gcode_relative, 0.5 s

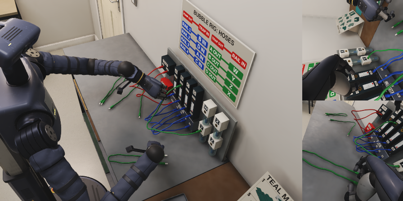R 468 -206 97, -11 6 -99, 49 87 0, 22, tips 17 21 106, 17 72 108, 7 43 74, -10 40 66, -21 39 60. L 611 -22 286, 72 15 -68, -21 98 0, 11, tips 15 -28 124, 15 -66 125, 6 -43 74, -10 -40 66, -21 -39 59. Base. Camera 230 -844 1157, 26 66 -71, 93 -36 0

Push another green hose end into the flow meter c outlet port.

T1 G91 G1 X29.4 Y-34.5 Z10.5 A1.1 B1.7 C-1.3 S22.3
T2 G91 G1 X0.0 Y0.0 Z0.0 A0.0 B0.0 C0.0 S11.3
